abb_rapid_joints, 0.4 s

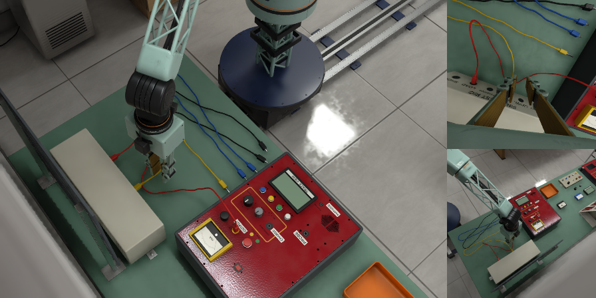R joints -28 55 73 -1 48 14, 888 455 99, 5 1 -100, -24 97 0, 28. Torso joints 156. Base. Camera 1180 1069 1356, -32 -39 -87, -78 63 1
MoveAbsJ [-28.1,55.4,73.4,-0.7,48.4,14.4], vmax, fine, tool0;
g_MoveTo 28.0;
Set_torso [156.2];
Set_base [0.0,0.0,0.0];

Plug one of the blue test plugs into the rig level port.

MoveAbsJ [-30.8,52.9,78.6,0.4,46.6,-5.7], vmax, fine, tool0;
Set_base [-0.1,0.0,0.0];
